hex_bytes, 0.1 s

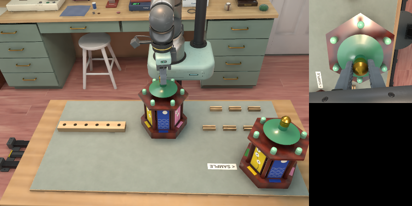R 6 577 759, 0 100 0, -6 0 100, 26. Camera 820, -3 67 74, 100 4 0

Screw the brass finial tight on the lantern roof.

8028048017FE7FCAADD4F
